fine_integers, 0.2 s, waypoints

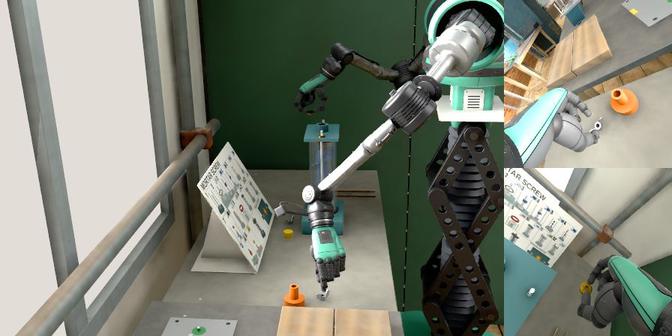R 466 -105 340, 0 -1 -100, 99 11 0, 9, tips 18 30 106, 18 63 108, 6 45 62, -10 43 56, -22 42 51. L 348 502 49, 0 0 -100, 36 -93 0, 16, tips 15 -25 124, 16 -68 125, 7 -43 74, -10 -40 66, -21 -39 60. Base. Camera 165 1783 795, 25 -91 -32, -97 -25 -5
46551,-10550,33957,20940,23340,-57,891,1804,3019,10631,1825,6285,10784,641,4535,6230,-997,4310,5558,-2185,4189,5102,34757,50191,4923,30844,5749,22,1574,1548,-2500,12421,1559,-6800,12535,685,-4349,7375,-990,-4016,6570,-2082,-3912,5958,0,0,0

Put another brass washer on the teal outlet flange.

42138,-3695,35532,18764,25203,-43,0,1787,3384,10406,1925,5797,10517,644,4466,6319,-1009,4338,5537,-2120,4109,5158,34761,50188,4950,30865,5608,17,1716,1497,-2473,12412,1508,-6874,12524,584,-4349,7381,-990,-4016,6656,-2083,-3930,5794,-55,-4,0
